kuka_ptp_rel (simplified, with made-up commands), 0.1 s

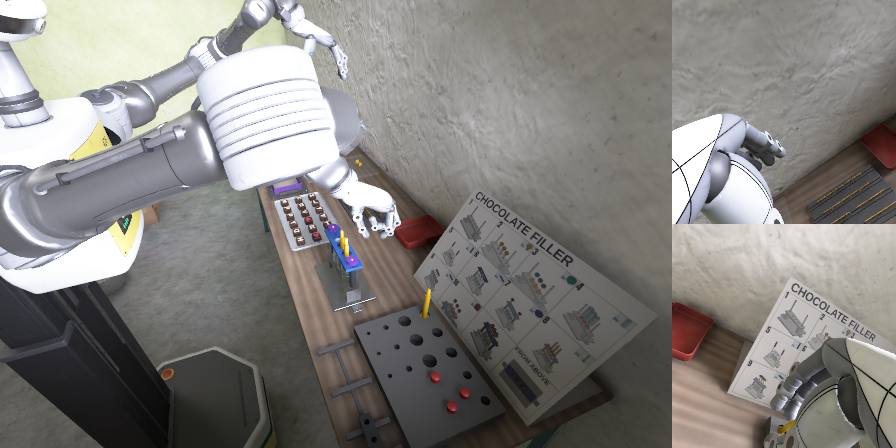R joints 106 55 -106 107 -116 64 -81, 634 -158 224, 4 0 -100, 96 -26 4, 22, tips 15 32 134, 25 70 135, 7 69 135, -11 43 71. L joints 80 65 -42 112 73 -97 59, 656 250 472, 0 0 -100, -100 0 0, 104, tips 9 10 133, 25 -112 135, 6 -113 135, -11 -113 131. Torso joints 743. Base. Camera 371 -698 697, 24 76 -60, 94 -33 -4

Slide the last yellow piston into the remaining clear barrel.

R: PTP_REL {A1 -1.11, A2 0.24, A3 -1.20, A4 -3.07, A5 0.51, A6 -1.61, A7 -1.12}
R: GRIP(21.5)
